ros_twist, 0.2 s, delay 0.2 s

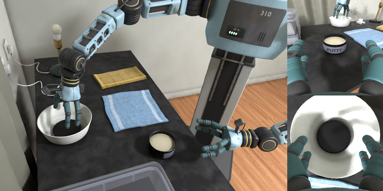R 567 -538 88, 18 -12 -98, -52 -85 0, 105, tips 18 -61 131, 19 60 131, -19 60 131, -19 -61 131. L 446 -44 87, 33 -94 -11, -94 -33 0, 112, tips 19 66 131, 19 -66 131, -19 -66 131, -19 66 131. Camera 1046 -84 665, -76 -25 -60, -38 92 9

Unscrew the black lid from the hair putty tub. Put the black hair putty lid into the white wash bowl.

right_twist: {linear: {x: -0.031, y: 0.019, z: 0.106}, angular: {x: 0.00, y: 0.02, z: 0.00}}
right_gripper: {position: 0.106}
right_thumb: {thumb_x: 0.000, thumb_y: 0.000, thumb_z: 0.000}
right_index: {index_x: 0.000, index_y: 0.000, index_z: 0.000}
right_middle: {middle_x: 0.000, middle_y: 0.000, middle_z: 0.000}
right_ring: {ring_x: 0.000, ring_y: 0.000, ring_z: 0.000}
left_twist: {linear: {x: 0.001, y: 0.004, z: 0.000}, angular: {x: 0.00, y: 0.00, z: 0.00}}
left_gripper: {position: 0.112}
left_thumb: {thumb_x: 0.000, thumb_y: 0.000, thumb_z: 0.000}
left_index: {index_x: 0.000, index_y: 0.000, index_z: 0.000}
left_middle: {middle_x: 0.000, middle_y: 0.000, middle_z: 0.000}
left_ring: {ring_x: 0.000, ring_y: 0.000, ring_z: 0.000}
